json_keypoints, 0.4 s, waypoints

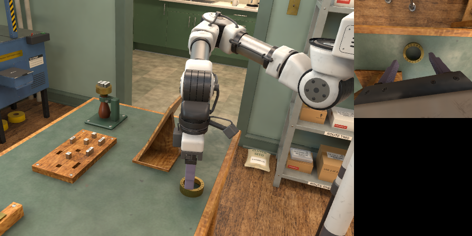R 448 281 50, -2 -2 -100, -48 88 -1, 80. Base. Camera 169 831 497, 46 -77 -44, -83 -55 8
{"arm": {"points": [451.1, 283.7, 170.1, 472.1, 237.4, 50.6, 424.4, 325.1, 49.8]}, "base": [0.0, 0.0, 0.000]}

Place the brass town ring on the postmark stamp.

{"arm": {"points": [441.8, 282.3, 140.5, 480.6, 250.9, 20.5, 398.4, 307.6, 20.7]}, "base": [-0.1, 0.1, 0.000]}
